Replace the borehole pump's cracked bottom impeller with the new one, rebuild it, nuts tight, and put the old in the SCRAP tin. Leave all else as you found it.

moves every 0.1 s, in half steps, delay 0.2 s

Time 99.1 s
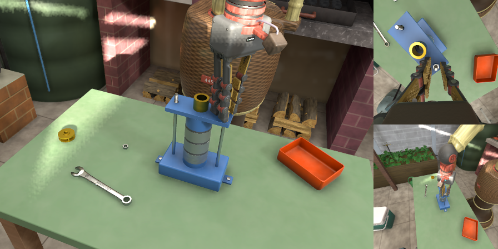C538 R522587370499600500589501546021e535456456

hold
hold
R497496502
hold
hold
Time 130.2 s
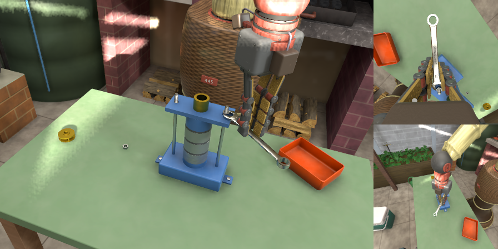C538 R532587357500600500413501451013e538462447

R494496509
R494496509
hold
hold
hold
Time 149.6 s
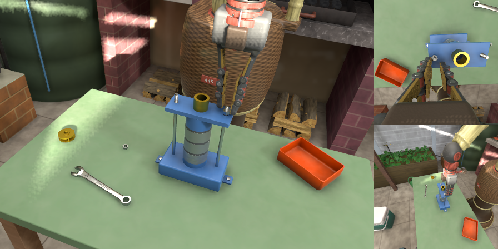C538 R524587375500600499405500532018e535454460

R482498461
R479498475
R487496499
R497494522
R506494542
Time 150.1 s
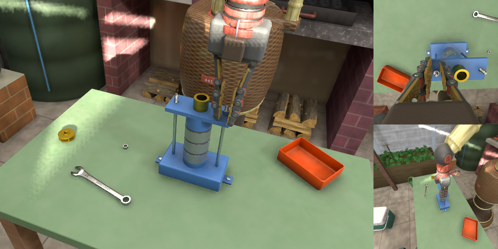C538 R521587366500600501405500532018e534458453

R512496551
R512496546
R511496532
R509496506
R507498480
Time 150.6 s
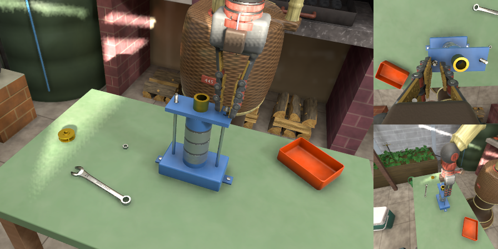C538 R523587374500600499405500532019e535454459

R498500464
R490498463
R492498479
R498498507
R500496517
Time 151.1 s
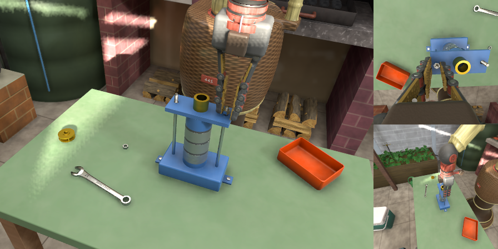C538 R523587370500600501405499532018e535457455

hold
hold
hold
hold
hold
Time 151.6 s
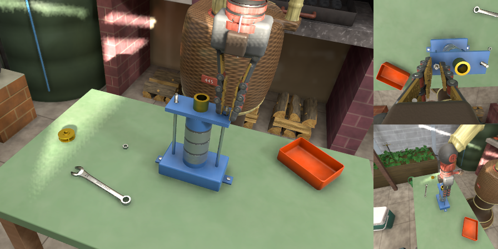C538 R523587370500600500405500532018e535456456

hold
R498494504
hold
R498496504
hold
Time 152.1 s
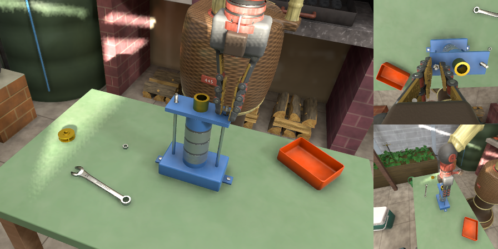C538 R523587370500600500405500532018e535456456

hold
R501496492
R500496483
R490498480
R481498481
R486498501
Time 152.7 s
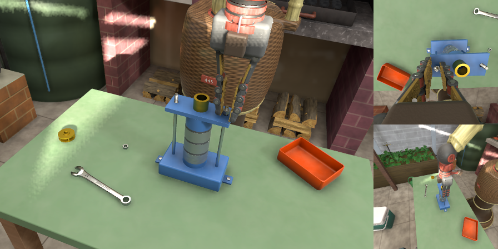C538 R523587369500600500405500532018e535457455

R495496521
R505496544
R510496554
R511496549
R511496534
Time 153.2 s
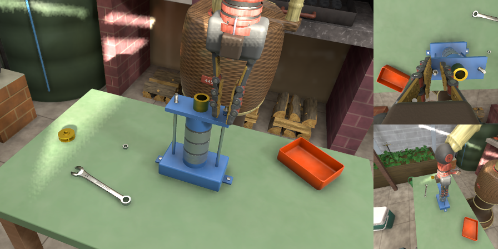C538 R521587369500600500405500532018e534456456

R508498507
R506498481
R498498464
R491498464
R491496487
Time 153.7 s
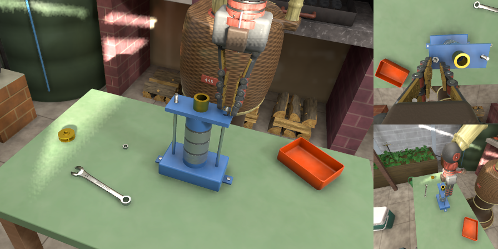C538 R524587373500600500405500532018e535455458

R497496512
R500494520
R498494511
hold
hold
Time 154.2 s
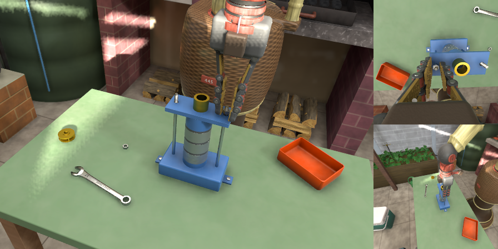C538 R523587371500600500405500532018e535456457

hold
hold
R500492503500458500500
R498490501500422500491
R498492501499440498500
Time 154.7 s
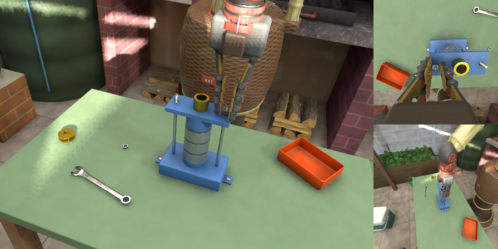C538 R523587370500600500405500532018e535456457

R500496503499476498500
R500498503500496500500
hold
R500496503
hold
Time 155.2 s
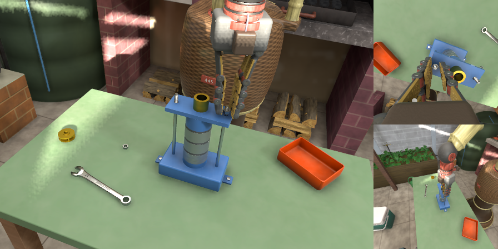C538 R523586370500600500400500494018e535456457

hold
hold
R500492503500498500500
R500490503500496500500
hold
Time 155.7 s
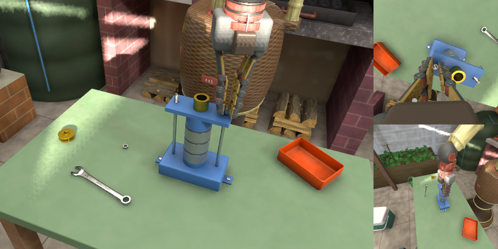C538 R523586370500600500400500494012e535456457

hold
hold
R498480504
R500462503
R510456500500492500500
R525468497500480500500
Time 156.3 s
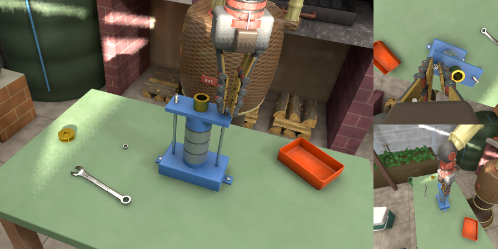C538 R523585370500600500400500492012e535455457

R549494489500468500500
R570522483499458498500
R580548481499450498500
R576562481499446498500
R567574486499446498500
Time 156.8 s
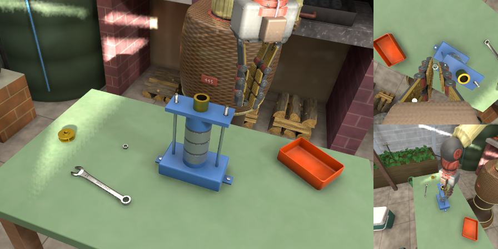C538 R532580368500600500404500471012e539454457

R559582489499446498500
R548590492499446498500
R540594493499444498500
R530598493499444498500
R520600497497446500500
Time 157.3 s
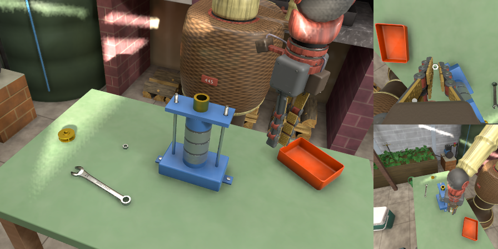C538 R550601363500600501430500428012e547465445

R510592500496454498500
R504578502498464497500
R500556503499480498500
R498536501
R500520503
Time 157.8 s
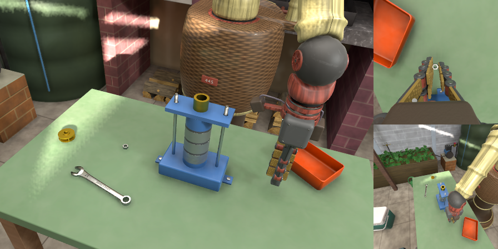C538 R556625362500600501466501406012e550480434

R499514506498500501510
R500504503498500501509
hold
hold
hold
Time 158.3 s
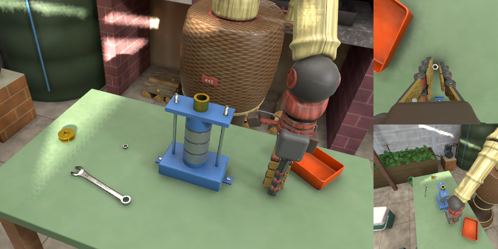C538 R556634362500600500471500404012e550484432

hold
hold
hold
R497476502500500500540
R497450502500500500540
R492416503500502500540
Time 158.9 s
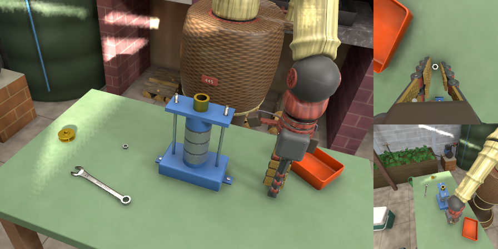C538 R556634362500600500471500404021e550484432

R486398511500502500540
R476388511500502500540
R465392513502502499540
R453398514502502499540
R446402515502500499537
